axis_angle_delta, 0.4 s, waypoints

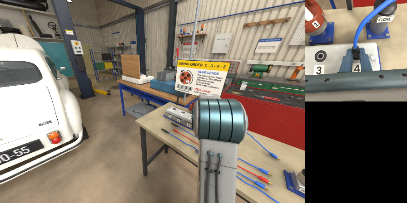R 613 -256 104, 50 -50 -71, -70 -71 0, 14. Base. Camera 16 147 536, 90 -3 -43, -4 -100 0

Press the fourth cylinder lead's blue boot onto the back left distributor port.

position: -0.1 0.0 0.1; rotation: -0.75 -0.66 0.00 0.4; gripper: 2.9
base: 0.0 0.0 0.0
